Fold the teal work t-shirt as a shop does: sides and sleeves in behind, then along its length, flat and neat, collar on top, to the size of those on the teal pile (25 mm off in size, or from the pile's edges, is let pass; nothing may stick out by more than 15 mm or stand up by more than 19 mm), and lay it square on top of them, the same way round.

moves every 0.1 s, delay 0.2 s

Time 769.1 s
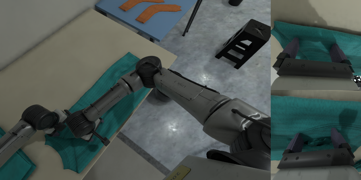C566 R451661267500600500458500409084e516607316 L413660273500600500562500579094e384591200 E463566

hold
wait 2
L500501500
R500501500 L500502500
L500503500
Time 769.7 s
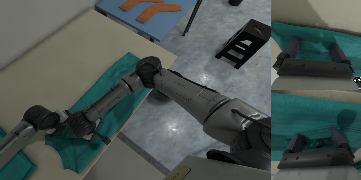C566 R451662267500600500461500408084e516607316 L413662273500600500562500579094e384592200 E463566

L500504500
R500501500 L500504500
L500504500
hold
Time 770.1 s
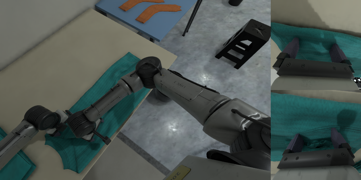C566 R451662267500600500461500408084e516607316 L413663273500600500562500579094e384593201 E463566

R501501500 L500503499500500500500
hold
hold
R500501500
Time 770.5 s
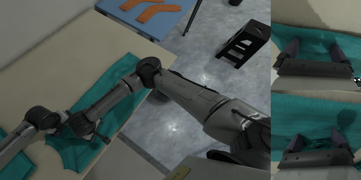C566 R451663267500600500461500408084e516608316 L413663273501600501562499579094e384593200 E463566

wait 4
R500502499
R500503499
hold
R501502500
